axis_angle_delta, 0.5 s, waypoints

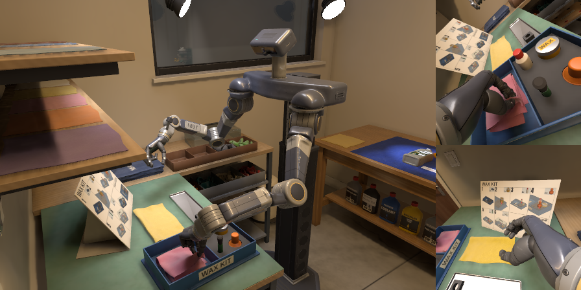R 521 -254 1011, 14 69 -71, 98 -20 0, 36, tips 15 21 124, 24 73 126, 6 72 126, -10 40 66, -22 39 59. L 575 212 860, 0 -3 -100, -7 100 -3, 1, tips 16 -37 124, 25 -50 126, 6 -56 123, -10 -42 57, -22 -41 51. Base. Camera 955 988 1576, -49 -80 -35, -85 53 -3

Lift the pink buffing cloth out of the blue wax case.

right position: 0.0 0.0 0.0; gripper: 3.6; thumb: 0.0 0.0 0.0; index: 0.0 0.0 0.0; middle: 0.0 0.0 0.0; ring: 0.0 0.0 0.0; little: 0.1 0.0 -0.1
left position: 1.0 -0.5 4.0; rotation: -0.09 0.01 1.00 5.6; gripper: 0.0; thumb: 0.1 -2.0 -0.7; index: -0.4 1.2 -0.5; middle: -0.1 0.5 -0.1; ring: -0.1 -0.1 -0.1; little: 0.0 -0.1 -0.1
base: 0.0 0.0 0.0
